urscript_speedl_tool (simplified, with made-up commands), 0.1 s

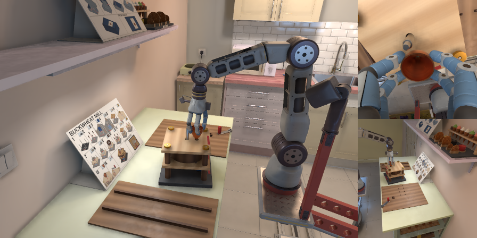R 87 510 973, -1 100 0, 45 1 89, 38, tips 19 -27 147, 18 27 146, -18 28 146, -18 -26 146. Base. Camera 746, 1 43 90, 100 -1 0

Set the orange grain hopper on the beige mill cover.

speedl(in_tool([0.006, -0.001, 0.019, 0.00, 0.00, 0.00]), a=5)
rq_move(207)
set_thumb([0.000, 0.000, 0.000])
set_index([0.000, 0.000, 0.000])
set_middle([0.000, 0.000, 0.000])
set_ring([0.000, 0.000, 0.000])
set_base([0.000, 0.000, 0.00])
